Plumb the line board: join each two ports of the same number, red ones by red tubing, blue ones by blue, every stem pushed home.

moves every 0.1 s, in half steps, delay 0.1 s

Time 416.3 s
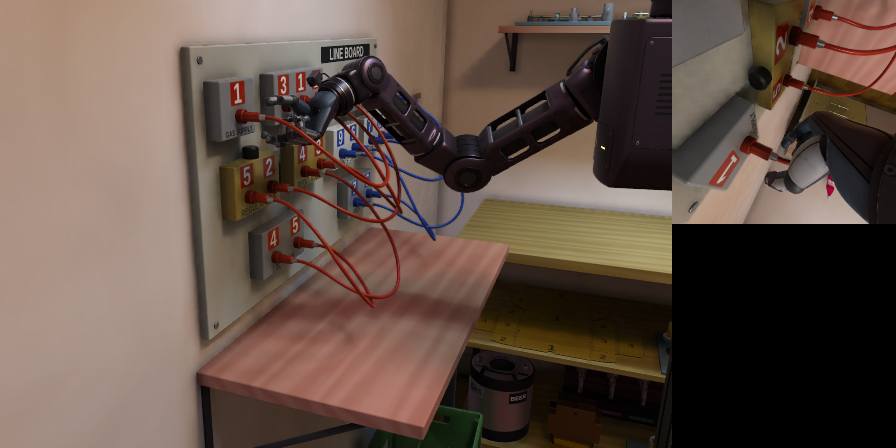C517 R473532494425476438488597477023t512515605i512564605m506536562r492534556l482533550e560560540

R528502519509494497500i501499500
R544492517522482493500e507468555
R553470507532474492500e495432576
R558438493540468498500e484398578
R562418486541468508500e487384573
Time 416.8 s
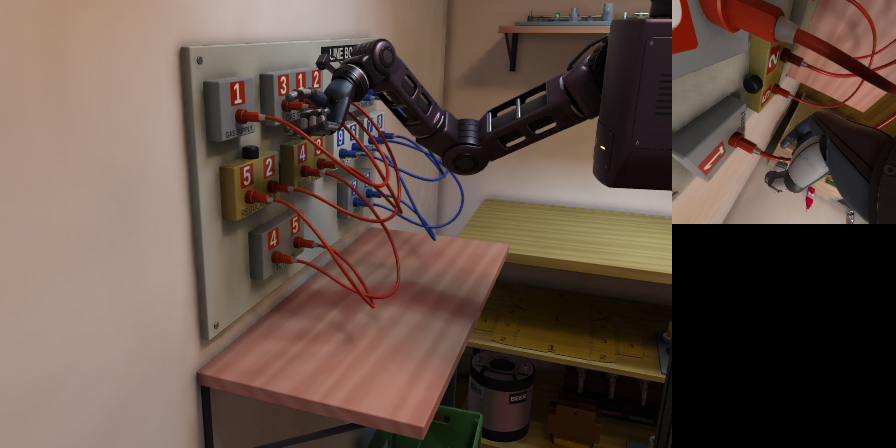C517 R483530498434491426494600493022t512515605i513563605m506536562r492534556l482533550e562554550

R572412490536472522500e508390575
R578420494528480533500e531408576
R582432492522490543500e542436564
R575448488516498544500
R558466481511500538500e519512515
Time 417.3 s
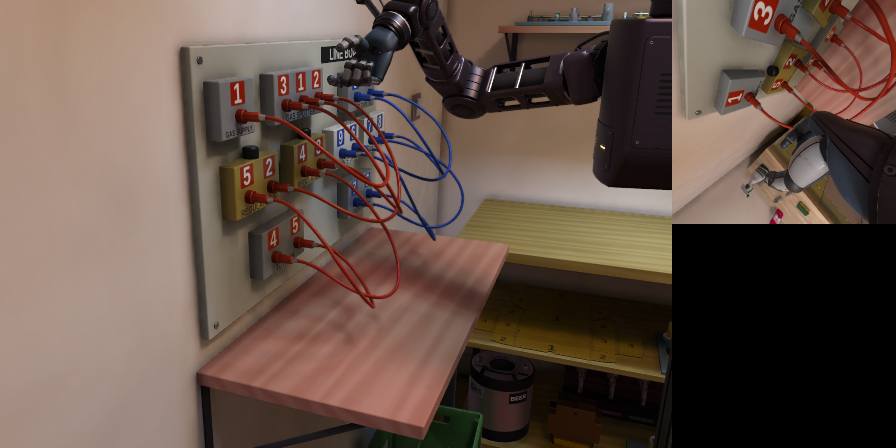C517 R502511496447498415469593517022t512515605i513563605m506536562r492534556l482533550e565529568

R535480483506502528500e501536491
R514492490e496530488
hold
hold
hold
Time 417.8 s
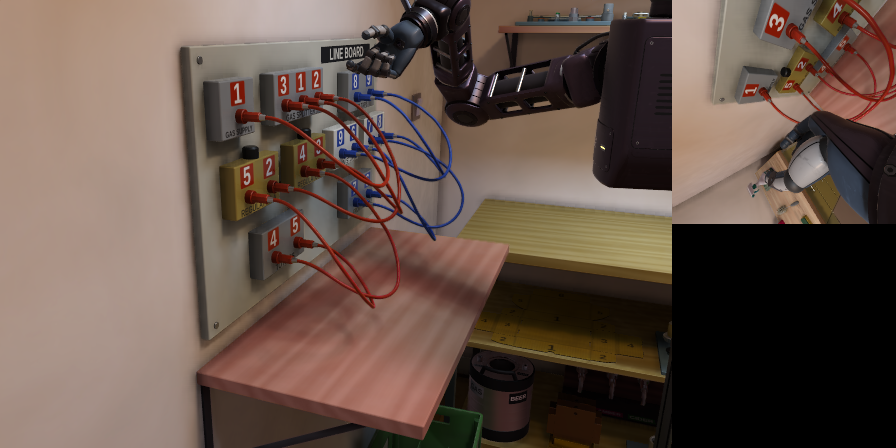C517 R508507494447493415454587521022t512515605i513563605m506536562r492534556l482533550e567533569

hold
hold
hold
hold
hold
hold
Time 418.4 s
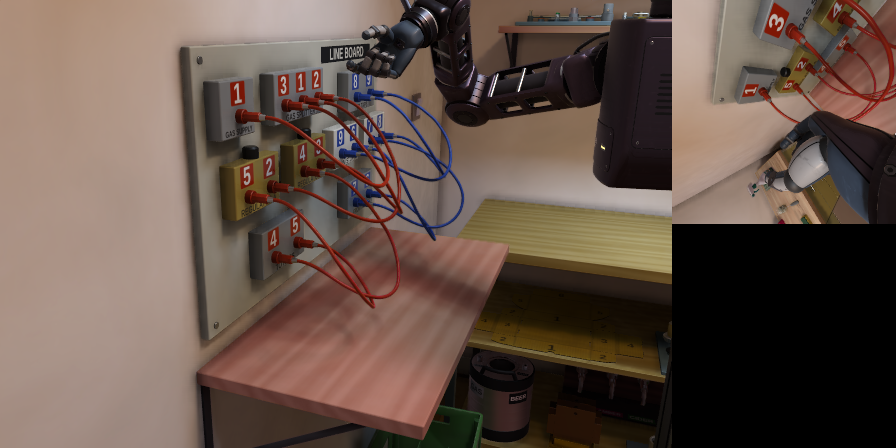C517 R508507494447492415455587521022t512515605i513563605m506536562r492534556l482533550e567533569

hold
hold
hold
hold
hold
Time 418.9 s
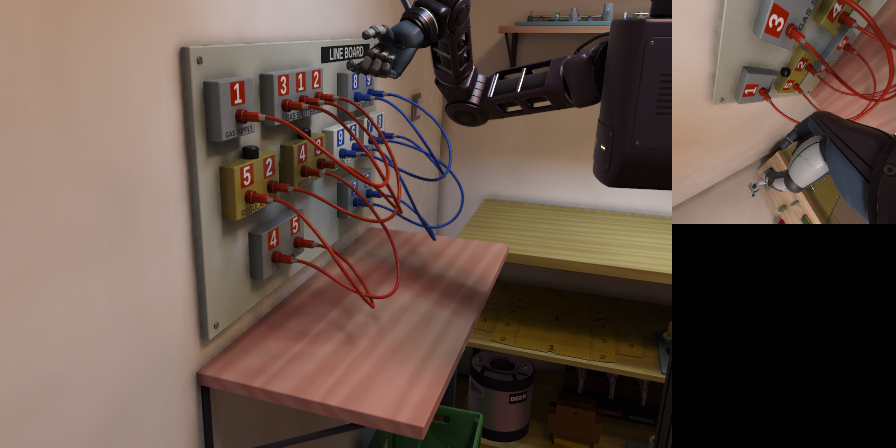C517 R508507494447492415455587521022t512515605i513563605m506536562r492534556l482533550e567533569

done
